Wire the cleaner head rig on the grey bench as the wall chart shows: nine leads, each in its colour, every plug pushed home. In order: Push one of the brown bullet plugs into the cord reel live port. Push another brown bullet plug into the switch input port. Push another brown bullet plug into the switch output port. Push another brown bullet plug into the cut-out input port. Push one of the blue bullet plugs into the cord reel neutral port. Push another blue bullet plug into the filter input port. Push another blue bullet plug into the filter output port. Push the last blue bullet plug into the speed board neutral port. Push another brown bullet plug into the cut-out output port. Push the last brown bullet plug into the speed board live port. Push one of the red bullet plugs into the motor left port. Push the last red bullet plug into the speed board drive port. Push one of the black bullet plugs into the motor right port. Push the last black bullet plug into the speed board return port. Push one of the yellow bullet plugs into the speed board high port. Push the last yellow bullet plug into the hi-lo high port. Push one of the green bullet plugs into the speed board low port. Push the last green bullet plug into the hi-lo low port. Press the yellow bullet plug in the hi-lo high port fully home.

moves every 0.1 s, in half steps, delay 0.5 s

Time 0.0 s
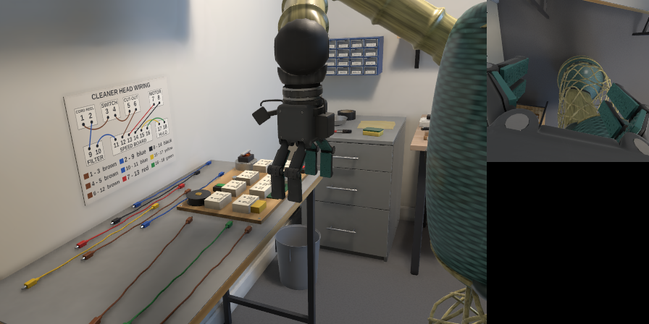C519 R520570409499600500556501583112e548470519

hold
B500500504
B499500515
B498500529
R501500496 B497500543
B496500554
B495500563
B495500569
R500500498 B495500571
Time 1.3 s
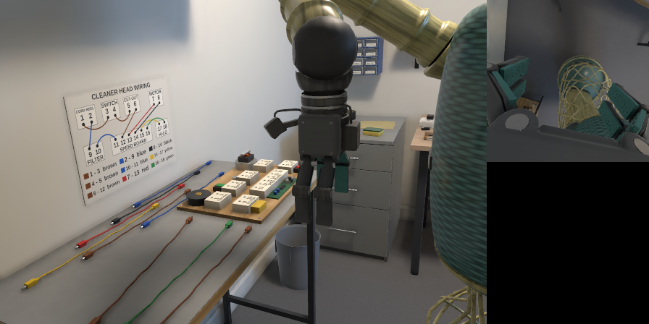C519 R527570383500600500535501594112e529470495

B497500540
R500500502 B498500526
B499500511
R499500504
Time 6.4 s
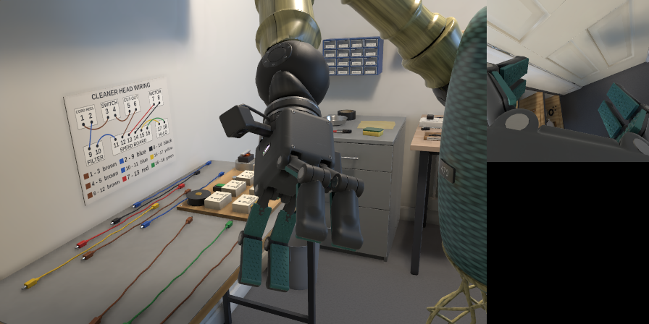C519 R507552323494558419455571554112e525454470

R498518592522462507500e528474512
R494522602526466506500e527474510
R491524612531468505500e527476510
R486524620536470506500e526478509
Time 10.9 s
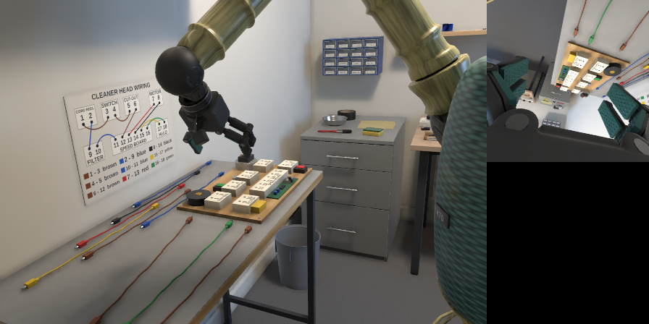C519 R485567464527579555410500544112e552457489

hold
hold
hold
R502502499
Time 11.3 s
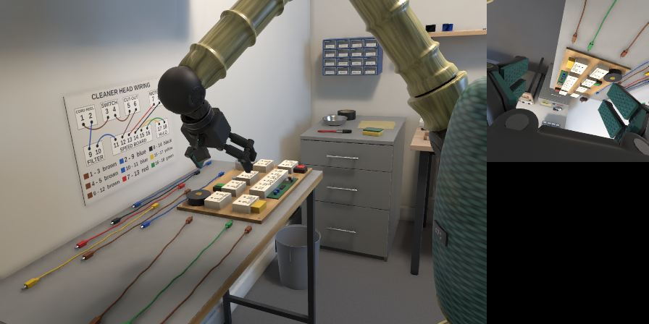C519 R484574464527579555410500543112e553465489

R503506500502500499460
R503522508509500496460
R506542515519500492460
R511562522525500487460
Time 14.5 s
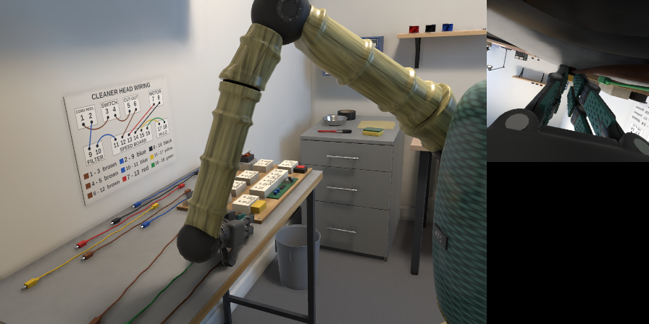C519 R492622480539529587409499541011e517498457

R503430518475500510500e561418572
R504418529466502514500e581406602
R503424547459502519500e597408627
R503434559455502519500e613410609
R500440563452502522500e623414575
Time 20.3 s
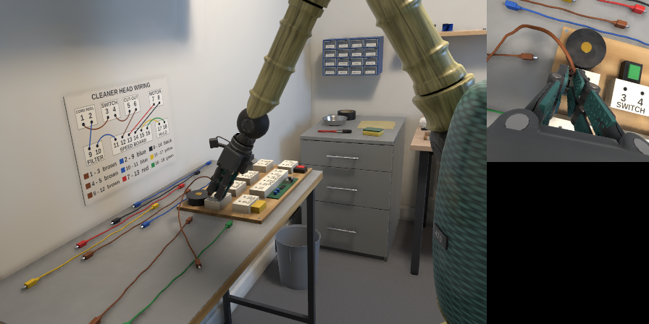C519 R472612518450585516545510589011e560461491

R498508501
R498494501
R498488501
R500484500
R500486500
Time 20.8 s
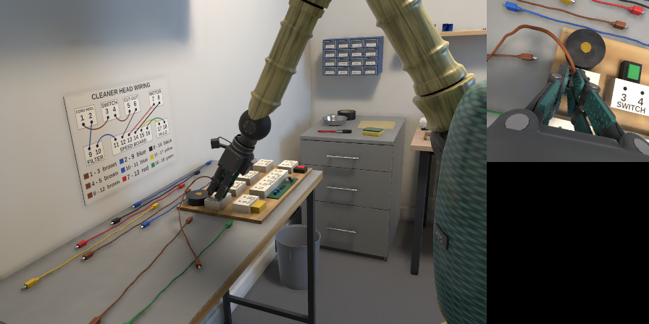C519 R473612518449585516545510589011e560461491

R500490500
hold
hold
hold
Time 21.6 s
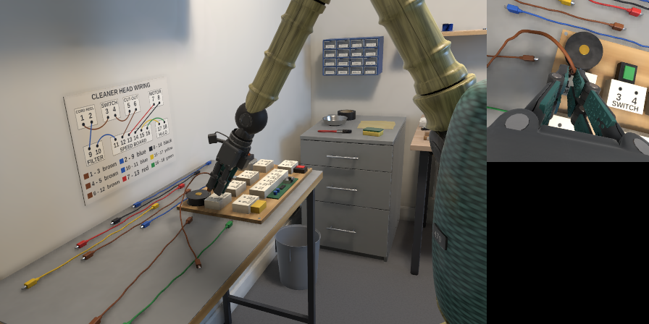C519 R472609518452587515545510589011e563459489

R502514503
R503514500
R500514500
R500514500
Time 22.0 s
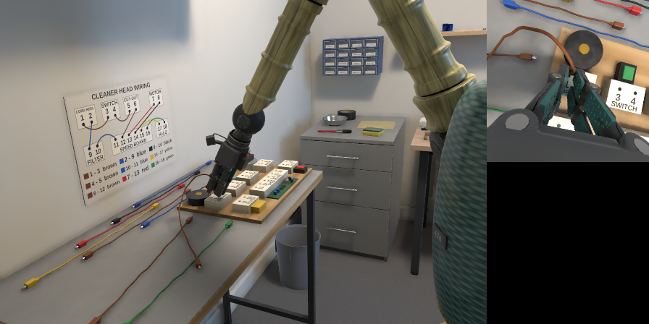C519 R471611518457588518545504589011e558461482

hold
hold
R500504500
R500494500
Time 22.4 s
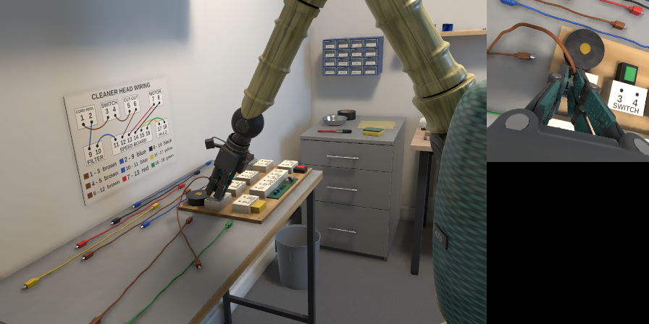C519 R472612518455587520545503589011e557461481

R500488500
R500486500
R500488500
R500490500
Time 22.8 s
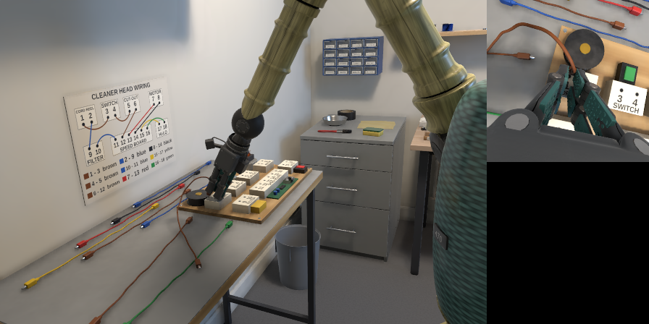C519 R471612518456588520545503589011e558461481

hold
hold
hold
R510506498
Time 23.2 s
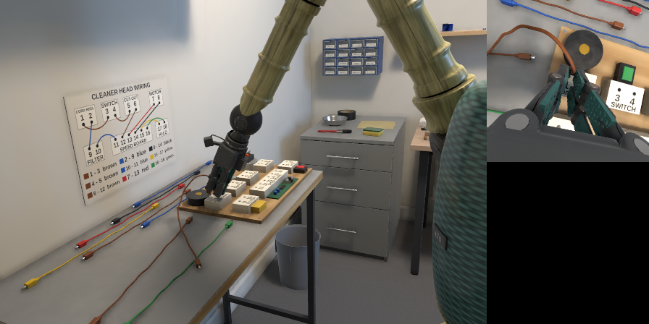C519 R472610518457588519545503589011e560460481

R520510498500500497500
R514508500
R504508499500500500500
R501506494
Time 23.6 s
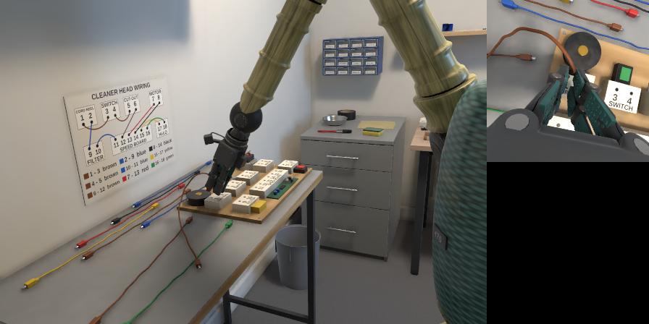C519 R472609518457588519545503589011e560460481

R501502492
R500498500
R495500511
R487502516
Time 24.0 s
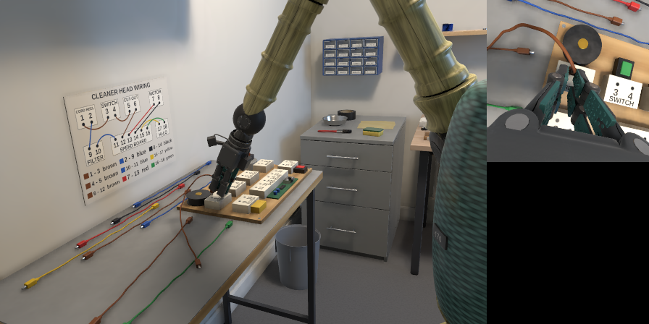C519 R474610518458589519545502589011e560460481

R482500513
R480498502
R483498493
R491500484
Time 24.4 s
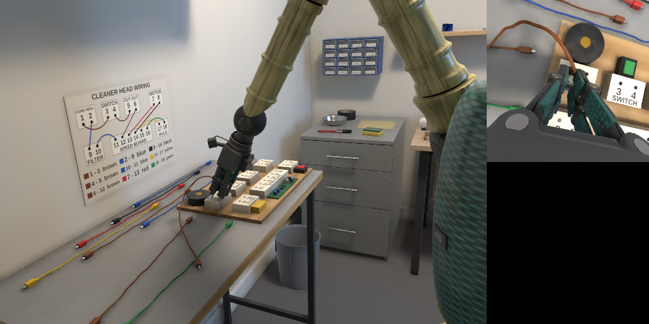C519 R474611518458589519545502589011e559460481

R502500482
R513498484
R521498488
R520498498
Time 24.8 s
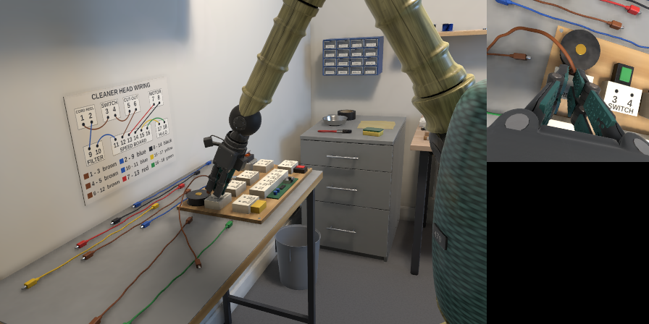C519 R470611520458589519545503589011e557461482

R515500504
R501502509
R488500511
R487500506
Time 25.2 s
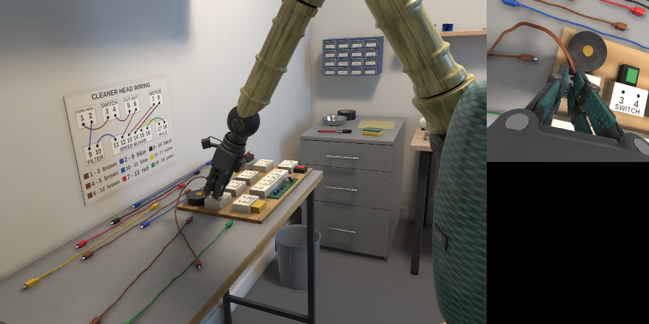C519 R472611516458589519545502589011e558460479

hold
R500502500
R500506500
R500512500
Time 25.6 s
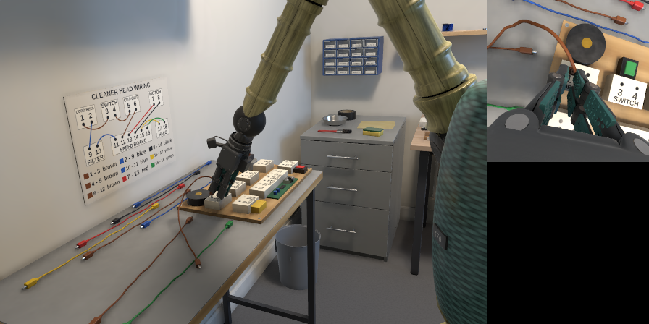C519 R473611518458589519545503589011e559460481

R499516498
hold
hold
R500504500
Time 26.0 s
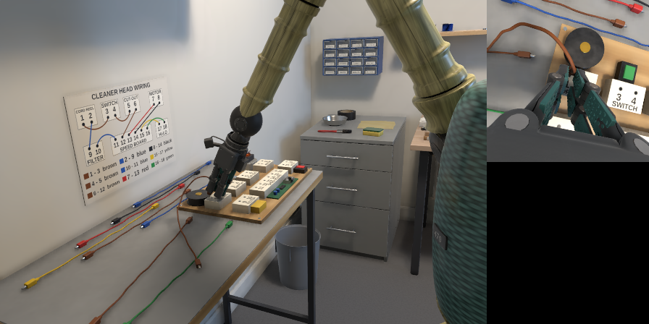C519 R472612518458589519545503589011e558461481

R500496500
R499490498
R499486498
R500486500
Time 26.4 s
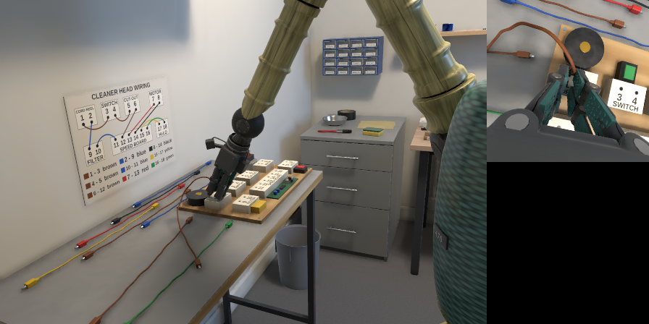C519 R472612518456588520546502589011e557461480

R500490500
R500496500
hold
hold
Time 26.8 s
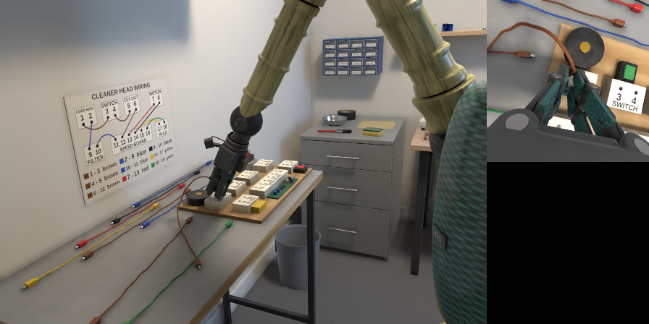C519 R472611518458589519545503589011e559460480

R502506499
R504514499
R504516499
R502512499
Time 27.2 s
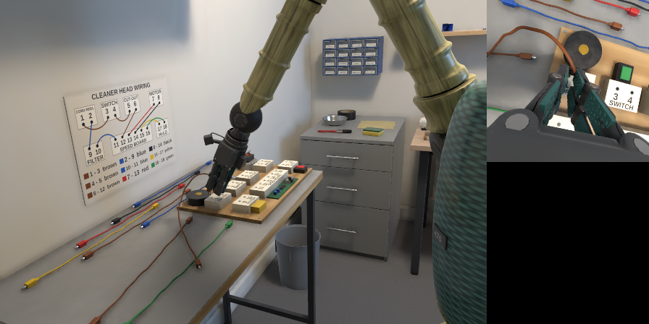C519 R472609518458589519545503589011e560460480

R500512500
R499516498
R500516500
hold
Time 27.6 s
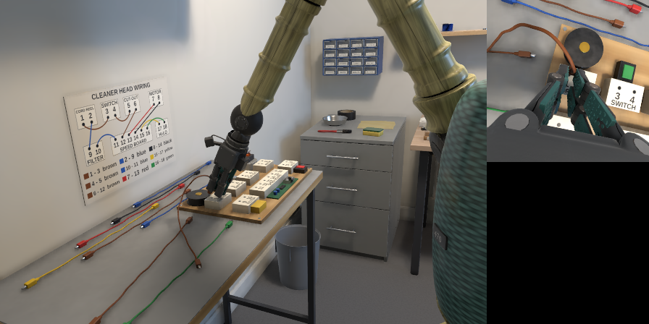C519 R472611518458589519545503589011e559461481

hold
R499504498
R499494498
R500490500
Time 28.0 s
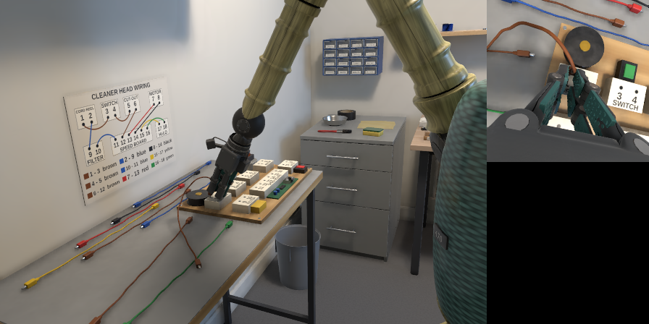C519 R473612518456587520545502589011e558461480

R500486500
R500488500
R500490500
hold
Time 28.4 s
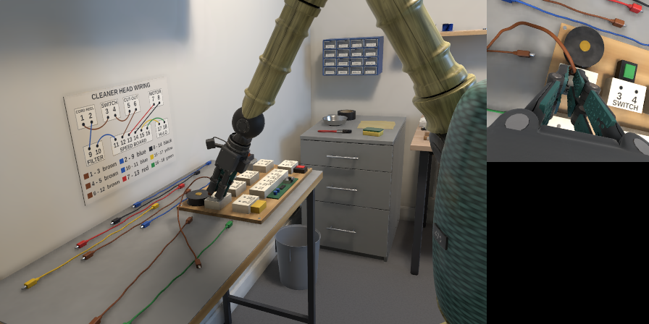C519 R472612518458588519545502589011e558461480

hold
hold
R499476498500498500500
R500450500500494500500
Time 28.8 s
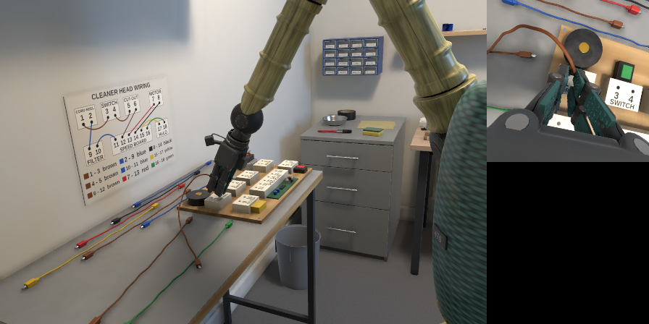C519 R472609518458589519545503589011e560460480

R501430502500480500500
R495430503500466500500
R483450504498456497500
R470476499499450491500
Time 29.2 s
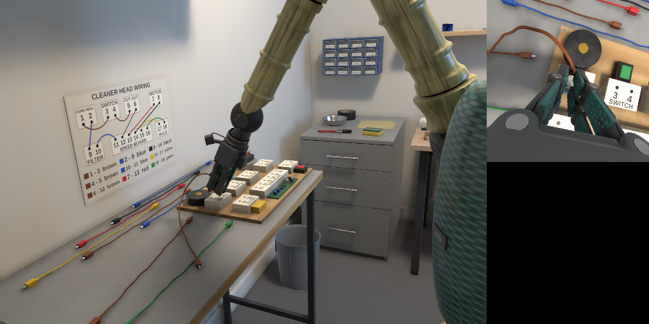C519 R472607518458589519545503589011e562459480

R461488496499450481500
R461490496499456471500
R463490496500460466500
R464490494502462462500
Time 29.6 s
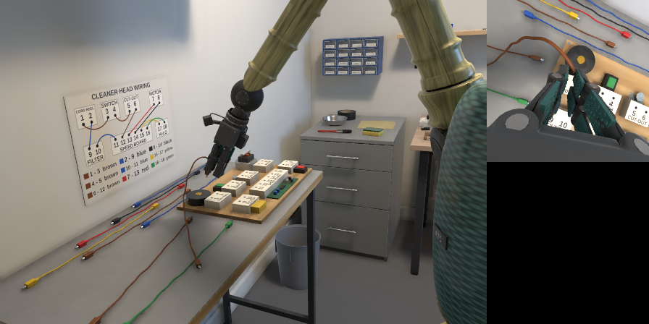C519 R471593519455589509523502597011e576454495

R460492492508464460500
R459492490511464460500
R460494489514464461500
R463500489516464464500
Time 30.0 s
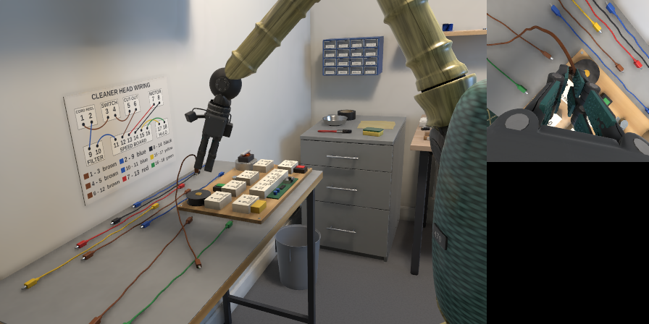C519 R463591518473596496489501599011e572461512

R468510489519462465500
R474518491522462465500
R477524492524464468500
R480528492527464469500
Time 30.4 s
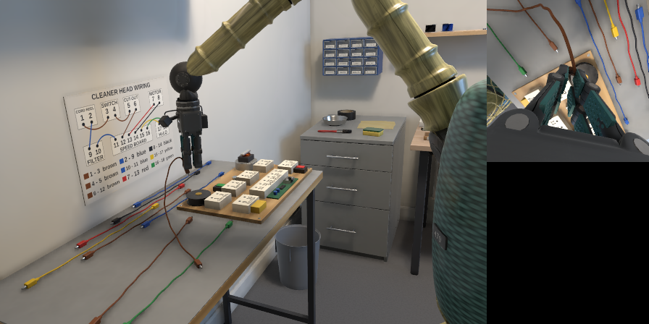C519 R454589517505600500462502592011e554469509

R483530493531462471500
R483530490532462473500
R485530489534464476500
R485534489536466477500
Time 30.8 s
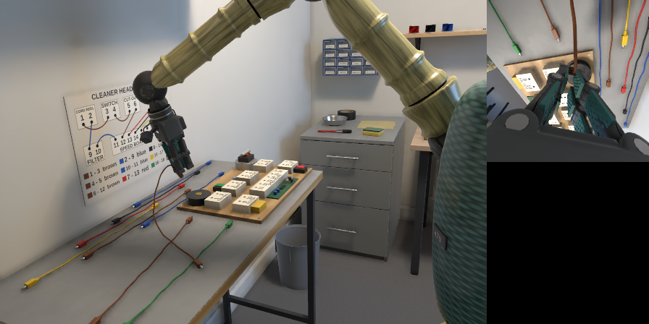C519 R448592515528594520438502578011e537479497

R484538484537472479500
R484542484538480481500
R485552486533490484500
R488562489526496489500
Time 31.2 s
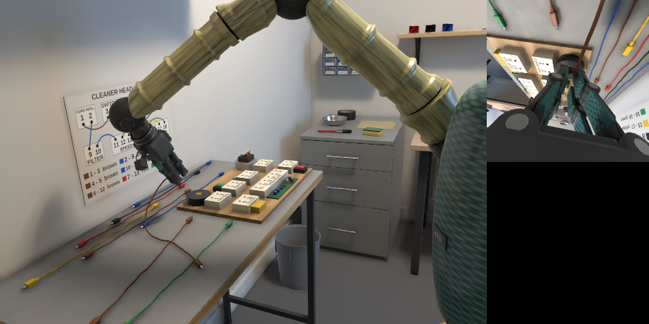C519 R444598513537579550419501558011e524488479

R491560494515498494500
R497552495506498498500
R499540498
R499530498500500500514
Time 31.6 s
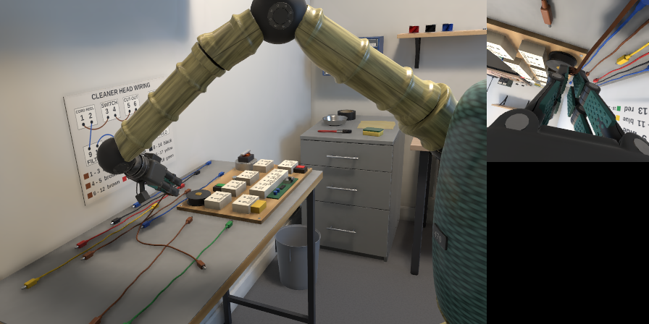C519 R441608510538557573411501546011e514502460

R500518497500500500513
R502508499
hold
hold
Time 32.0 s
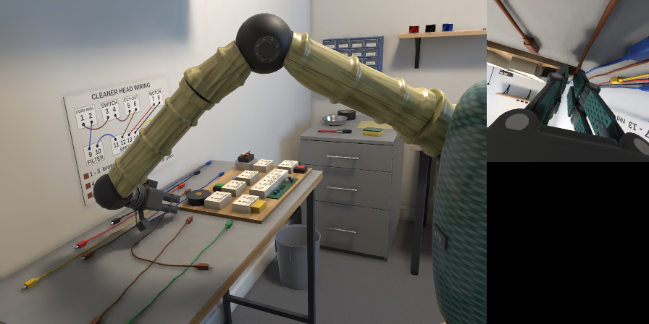C519 R439619509539550577411500545011e508513456

hold
R502490503500500500506
R502480503
R500476500
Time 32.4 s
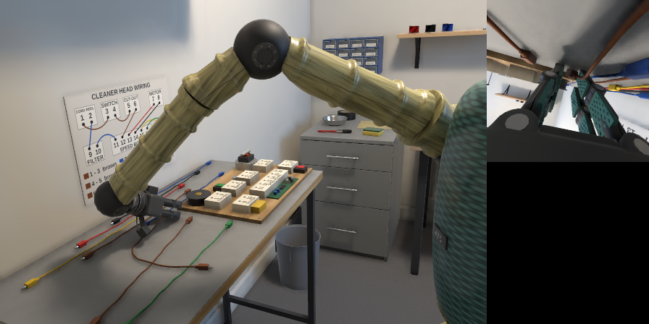C519 R439621509539550577411500545024e507514455

R498480497
R499488498
hold
hold
hold
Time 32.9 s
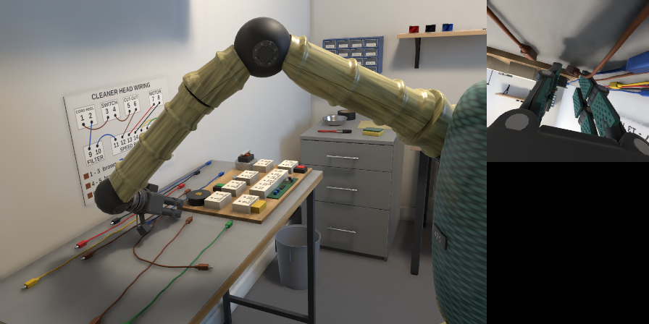C519 R439618509539550577411500545030e508512455

R499500498503508498500
R497500500507518495500
R494504499510526493500
R494502502511534492500e467566523
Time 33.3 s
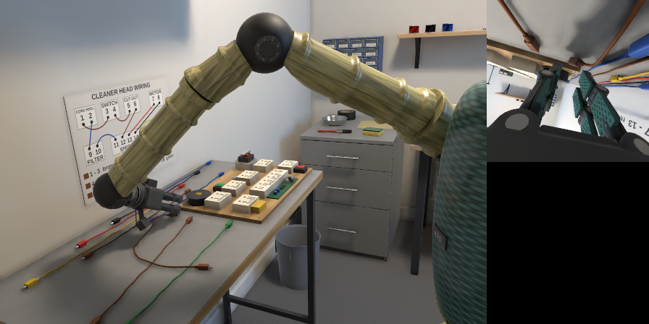C519 R439616509539550577411500545030e509511455

R494502502513536491500
R493502505512536489500
R494502502509532489500
R497502502509526491500
